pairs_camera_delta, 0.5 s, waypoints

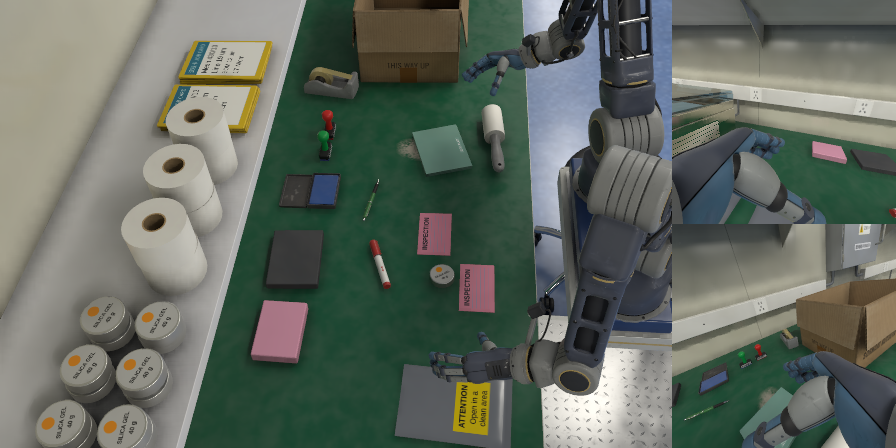R 342 -335 1755, -62 77 14, -51 -53 68, 81, tips 13 -10 103, 18 89 104, 3 90 105, -11 90 102. L 216 219 1303, -37 -15 91, 89 -34 31, 81, tips 13 10 103, 18 -89 104, 3 -89 105, -11 -90 102. Camera 1370, -10 -64 -76

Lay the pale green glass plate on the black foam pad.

R: grip=-18 index index_x=-4 index_y=+0 index_z=+0 middle middle_x=+1 middle_y=-51 middle_z=-32 ring ring_x=+2 ring_y=-56 ring_z=-27
